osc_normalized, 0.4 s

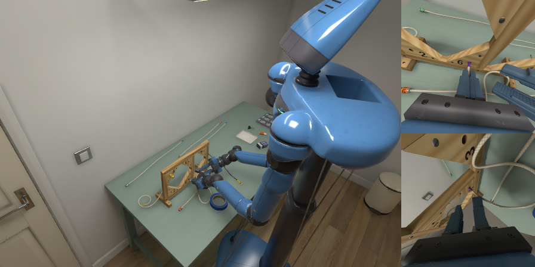R 419 -168 140, 80 44 -42, -56 27 -78, 27. L 453 -125 98, 64 -42 -64, -50 -86 6, 4. Base. Camera 252 850 1215, 14 -79 -60, -98 -20 4

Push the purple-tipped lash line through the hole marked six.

[0.005, -0.029, -0.001, -0.057, 0.014, -0.011, 0.37, 0.016, -0.014, -0.001, 0.000, 0.000, 0.000, 1.00, 0.000, 0.000, 0.000]
